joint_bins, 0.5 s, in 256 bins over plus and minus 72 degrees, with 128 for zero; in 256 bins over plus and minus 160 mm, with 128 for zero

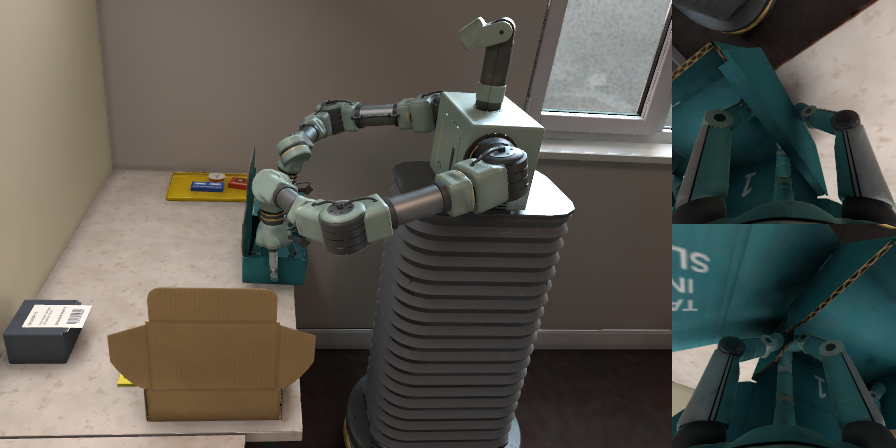R joints 74 34 -86 104 -151 105 128, 526 -158 828, 23 -6 -97, 1 100 -6, 0, tips 0 -8 142, 4 6 142, -5 5 141. L joints 75 19 -87 84 -133 104 120, 515 60 810, -5 -3 -100, 4 100 -3, 35, tips 0 20 146, 23 -14 147, -25 -16 148. Torso joints 339. Base. Camera 547 1366 1627, -12 -88 -46, -99 9 8

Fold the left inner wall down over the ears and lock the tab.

128 128 128 128 128 128 128 53 128 128 128 128 128 128 128 128 128 128 129 129 126 131 128 125 28 128 110 117 110 139 113 146 138 114 128 128 128 128
